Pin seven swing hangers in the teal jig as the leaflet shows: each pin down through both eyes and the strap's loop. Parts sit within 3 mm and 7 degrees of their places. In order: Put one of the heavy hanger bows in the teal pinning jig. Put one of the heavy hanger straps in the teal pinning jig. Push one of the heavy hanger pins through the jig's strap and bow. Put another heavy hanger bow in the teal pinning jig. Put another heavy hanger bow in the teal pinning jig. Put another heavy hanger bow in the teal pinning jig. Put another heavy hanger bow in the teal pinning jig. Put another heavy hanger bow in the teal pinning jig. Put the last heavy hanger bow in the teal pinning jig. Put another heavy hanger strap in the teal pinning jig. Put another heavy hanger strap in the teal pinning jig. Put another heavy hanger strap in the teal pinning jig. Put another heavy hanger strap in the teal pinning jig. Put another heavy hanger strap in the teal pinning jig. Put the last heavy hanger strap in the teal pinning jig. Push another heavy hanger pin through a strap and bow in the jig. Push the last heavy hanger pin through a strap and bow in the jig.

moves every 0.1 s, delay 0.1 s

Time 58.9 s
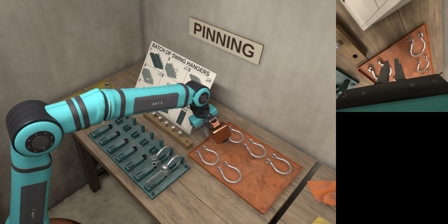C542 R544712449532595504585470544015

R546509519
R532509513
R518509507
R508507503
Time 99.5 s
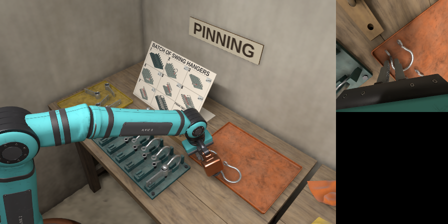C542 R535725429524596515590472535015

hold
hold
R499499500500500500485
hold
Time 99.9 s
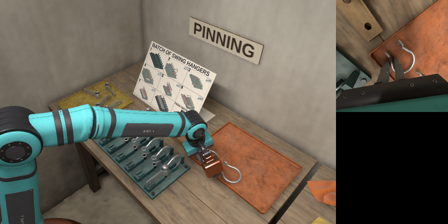C542 R535727429524596514590472535015

hold
hold
R499498500
R499493500
R499486500
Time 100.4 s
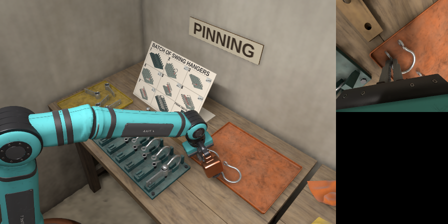C542 R535727429524596514590473535008

R498475500
R495468501
R492469503
R489477504
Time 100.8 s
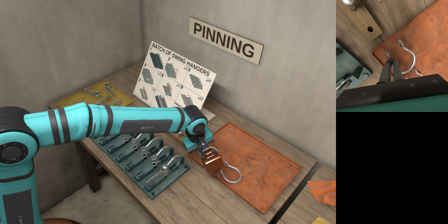C542 R535719429524596514590473535008

R490487503
hold
hold
R499498500
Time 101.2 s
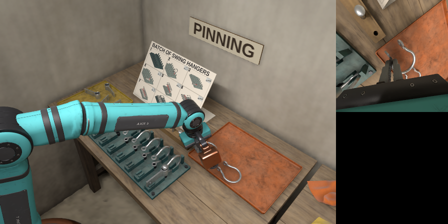C542 R532715430524596514590473535008

hold
R499498500500500499500
hold
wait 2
R498493500
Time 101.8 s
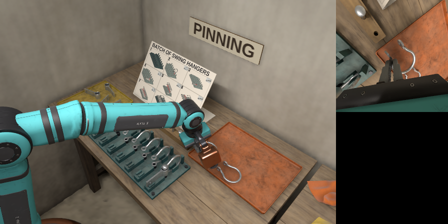C542 R532715430524596514590472535008

R495486502
R484476506
R473468512499498499500
R459461517493492495500
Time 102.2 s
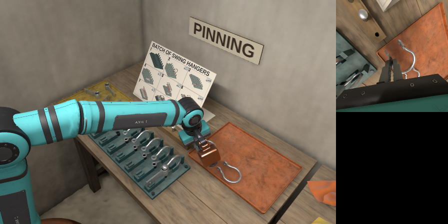C542 R531712431524596514590472535008

R451457521485485491500
R448459522475476486500
R448463522467469483500
R449468522462466483500
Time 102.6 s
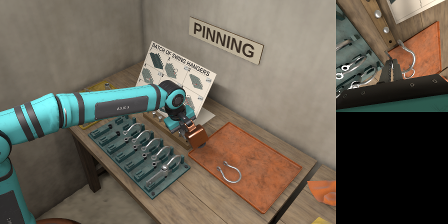C542 R517700437531595505581471550008

R449473522458465485500
R448477522456467488500
R447482523453468490500
R447486523451470493500
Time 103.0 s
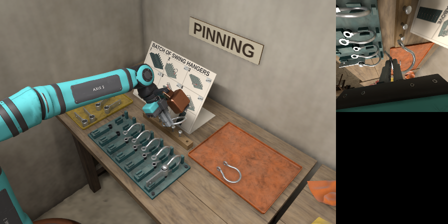C542 R500691444550584480550491586008

R446490523450473495500
R445493523448476498500
R444496524447479499500
R441497525447482501500
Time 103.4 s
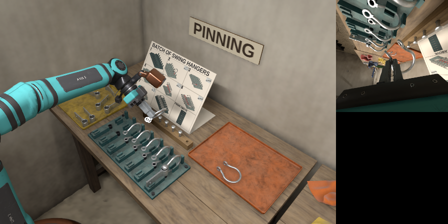C542 R483687451566561457522539590008

R439499526449486503500
R438504526460491503500
R441512525474495502500
R451523519487499501500
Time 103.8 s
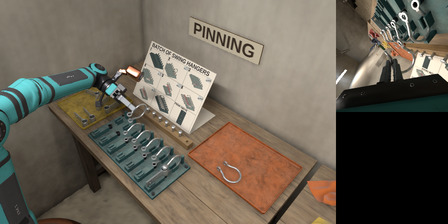C542 R463687460575534444507581558008

R464532513494500501500
R479533507
R490528503
R496520500
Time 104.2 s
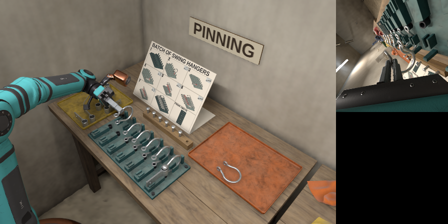C542 R450694466576527441505588548008

R498513499
R499507499
R500504499
hold
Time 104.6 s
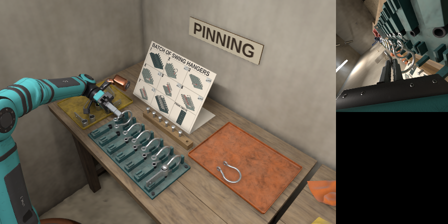C542 R449701466576527441505588547008

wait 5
R500499498
hold
hold
R500502498501500499500
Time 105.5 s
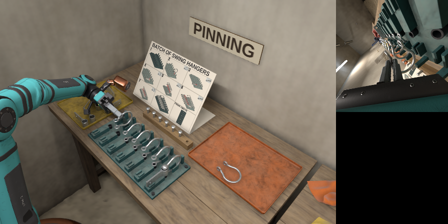C542 R449702466576528441505588547008

R500505498
R500509498
R500511498
R500512498
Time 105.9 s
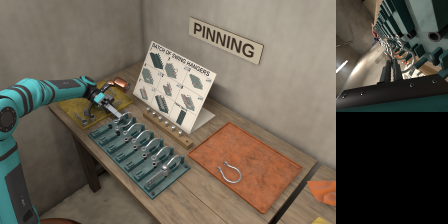C542 R449704466576527441506588548008

R500511499
R500510499
R500509499
hold
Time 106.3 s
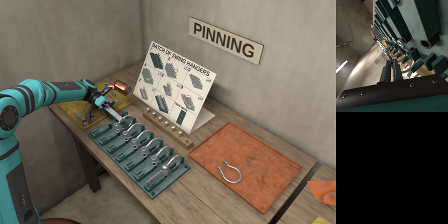C542 R449708466576527441506588548008

hold
hold
hold
R500499498500500500514
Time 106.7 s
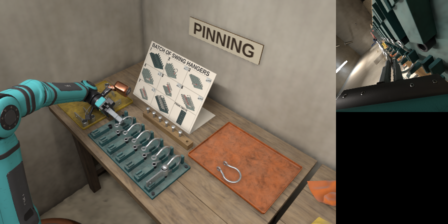C542 R449710466576527441506587548008

R500499499500500500507
R499499499
R495497502
R491495505
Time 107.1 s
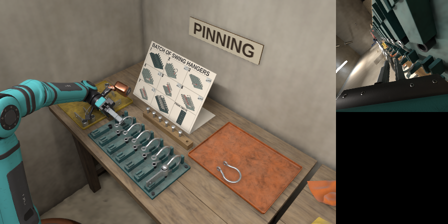C542 R449710466576527441505588548015

R487487509
R487480510
R496471503501500500500
R510468494502501500500
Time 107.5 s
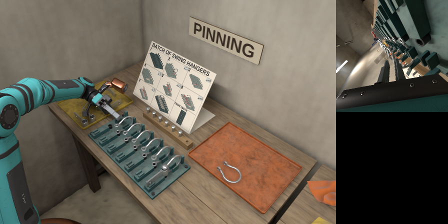C542 R445706469576527441505588548015

R529474481508502499500
R545484472515503498500
R557493465527506497500
R564497461539510497500
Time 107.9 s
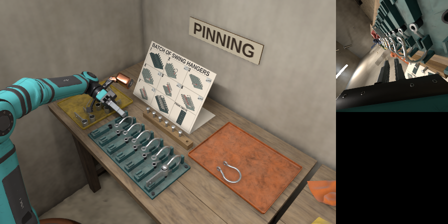C542 R453699465575531442507584554015

R567499459548515497500
R567499459552518497500
R567499459553522498500
R566499460553525500500
